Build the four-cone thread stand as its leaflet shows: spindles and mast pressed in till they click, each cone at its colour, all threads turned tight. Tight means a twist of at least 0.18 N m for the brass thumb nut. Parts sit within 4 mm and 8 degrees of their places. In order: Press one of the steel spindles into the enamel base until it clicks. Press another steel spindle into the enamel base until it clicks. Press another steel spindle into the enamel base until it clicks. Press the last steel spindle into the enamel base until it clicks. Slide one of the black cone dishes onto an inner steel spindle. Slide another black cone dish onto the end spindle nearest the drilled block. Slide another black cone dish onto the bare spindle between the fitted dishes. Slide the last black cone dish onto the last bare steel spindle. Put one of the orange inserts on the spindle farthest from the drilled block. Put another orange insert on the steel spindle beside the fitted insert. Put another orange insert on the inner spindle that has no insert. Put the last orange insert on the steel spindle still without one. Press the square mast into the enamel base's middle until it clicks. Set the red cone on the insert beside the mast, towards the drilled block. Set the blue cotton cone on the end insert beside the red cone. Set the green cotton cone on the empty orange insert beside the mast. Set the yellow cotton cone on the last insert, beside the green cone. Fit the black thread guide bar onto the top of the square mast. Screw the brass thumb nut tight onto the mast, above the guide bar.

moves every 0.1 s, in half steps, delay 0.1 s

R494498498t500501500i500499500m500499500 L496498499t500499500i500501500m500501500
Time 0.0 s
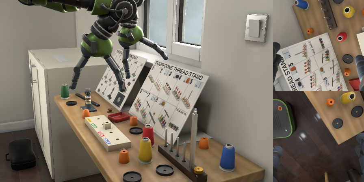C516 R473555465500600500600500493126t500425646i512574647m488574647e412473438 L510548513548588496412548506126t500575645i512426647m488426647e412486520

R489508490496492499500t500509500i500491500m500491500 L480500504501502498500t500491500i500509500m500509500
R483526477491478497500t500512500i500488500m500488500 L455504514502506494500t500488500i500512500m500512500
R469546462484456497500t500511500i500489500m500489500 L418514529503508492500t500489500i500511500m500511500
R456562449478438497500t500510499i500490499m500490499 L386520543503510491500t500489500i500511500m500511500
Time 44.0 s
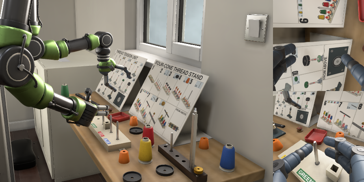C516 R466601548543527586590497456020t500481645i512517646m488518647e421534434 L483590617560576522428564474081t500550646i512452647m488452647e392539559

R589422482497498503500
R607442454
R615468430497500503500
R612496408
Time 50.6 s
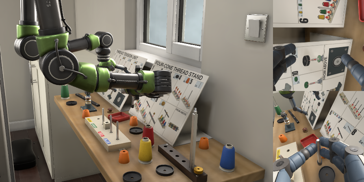C516 R496583549486540591599502514001t500490645i512508646m488508647e445540465 L483590617560577522428564474081t500550646i512452647m488452647e392539559

R382546584496454511500
R380550577496454511500
R389556565497454509500
R401558555496458507500
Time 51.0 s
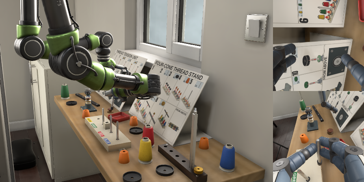C516 R475592564459540582591509541001t500490645i512508646m488508647e452538473 L483590617560577522428564474081t500550646i512452647m488452647e392539559

R430554537497472503500
R457546521497484501500
R480530508
hold
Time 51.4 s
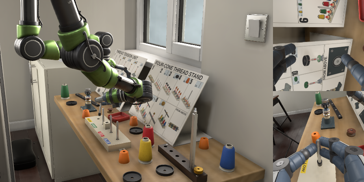C516 R463601571445540573582512555001t500490645i512508646m488508647e459535484 L483590617560577522428564474081t500550646i512452647m488452647e392539559

hold
hold
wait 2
R498502499
R498504499
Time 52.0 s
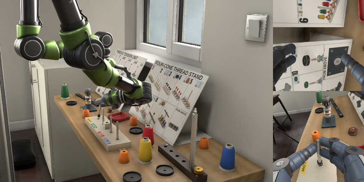C516 R463602571445541573582512556001t500490645i512508646m488508647e460534486 L483590617560577522428564474081t500550646i512452647m488452647e392539559

R496508501
R496510501
R496510501
R496510501
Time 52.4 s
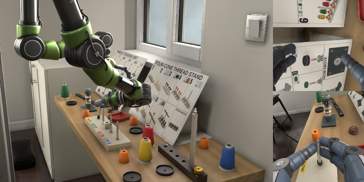C516 R462604571445540573582512556001t500490645i512508646m488508647e461534487 L483590617560577522428564474081t500550646i512452647m488452647e392539559

R496508499
R493506496504500493500
R490502492509500486500
R487502489511500481500
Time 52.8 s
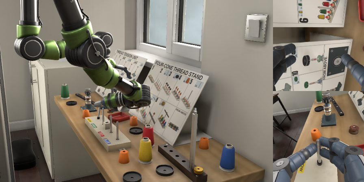C516 R462605571446541573582510556001t500490645i512508646m488508647e461533488 L483590617560577522428564474081t500550646i512452647m488452647e392539559

R489502490512500479500
R490500492510500484500
hold
R497500497t500513494i500488494m500486493
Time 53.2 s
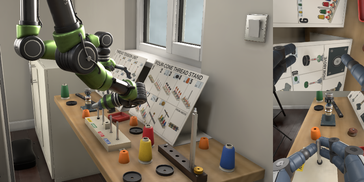C516 R460606570450542576583497556001t500490645i512508646m488508647e455536482 L483590617560576522428564474081t500550646i512452647m488452647e392539559

hold
hold
hold
R499508497t500520490i500483491m500481490
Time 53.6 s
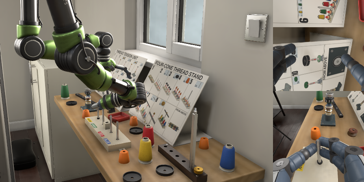C516 R460606570450542576583497556001t500490645i512508646m488508646e455537481 L483590617560577522428564474081t500550646i512452647m488452647e392539559

R499516497t500524487i500480489m500478488
R498522499i500480489
R498520499m500478488
R497518497
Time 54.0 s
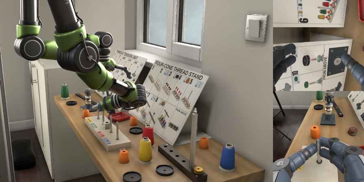C516 R460608570450541576583496556000t500490644i512507646m488508646e456536483 L483590617560576522428564474081t500550646i512452647m488452647e392539559

Rt500525485m500480490
hold
hold
R497512497t500513494i500489496m500489496
R499510497t500500501i500499500m500499500
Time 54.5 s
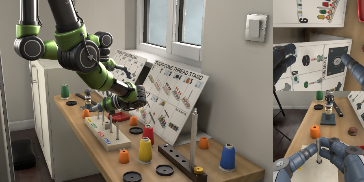C516 R460608570450541576583496556000t500491644i512507646m488508646e457536483 L483590617561576522428564474081t500550646i512452647m488452647e392539559

R497508497t500498500i500501500m500501500
R497502497t500497500i500502499m500502500
R498496499t500497499i500503499m500504499
R499492496t500495500i500507500m500507500
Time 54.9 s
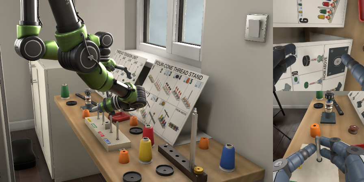C516 R460609570450542576583497556005t500487645i512510646m488510646e457536483 L483590617560577522428564474081t500550646i512452647m488452647e392540559

R508486484t500495500i500507500
R517480470501498496500t500495501i500506501m500506501
R521470465505492485500t500488501i500512501m500512501
R515460469510484472500t500481501i500519501m500519501
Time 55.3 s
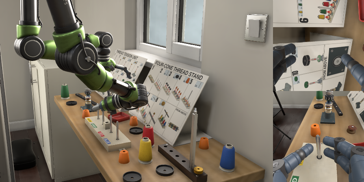C516 R462607567450542576582495557018t500481645i512517647m488517646e455537481 L483590617560576522428564474081t500550646i512452647m488452647e392539559

R507450479517474457500t500476500i500525500m500525500
R500442487520466448500t500482500
R499438491522456442500
R501440492522450438500
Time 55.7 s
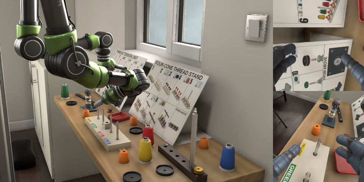C516 R463598563450549572567469567066t500457646i512541647m488541647e449539474 L483590617560576522428564474081t500550646i512452647m488452647e392539559

R503450491522444436500
R508460488522440436500
R516472484519436439500
R523482483515434439500
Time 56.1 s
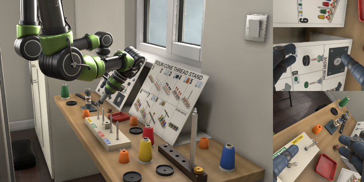C516 R465589561448560561522440577071t500455646i512543647m488543646e446539472 L483590617560577522428564474081t500550646i512452647m488452647e392539559

R532492481512434441500
R539502480508432441500
R548514476503430442500
R557524477501430443500
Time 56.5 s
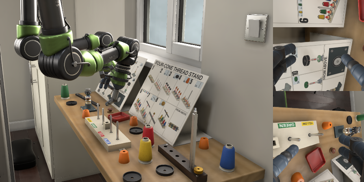C516 R471589557451575544466437570071t500455646i512543647m488543646e445539472 L483590617560577522428564474081t500550646i512452647m488452647e392539559

R567534477497430442500
R575544477492430442500
R587554479487432440500
R595564482484432442500
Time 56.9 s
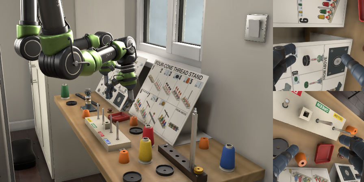C516 R484596553466591522421459546071t500455646i512543647m488543646e445539474 L483590617560577522428564474081t500550646i512452647m488452647e392539559

R593572488481438445500
R581576492481446451500
R553570495487464464500
R524558498493478478500
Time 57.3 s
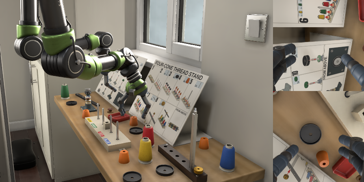C516 R501609550492600502401492515071t500455646i512543647m488543646e446539476 L483590617560577522428564474081t500550646i512452647m488452647e392539559

R507538498
hold
hold
hold
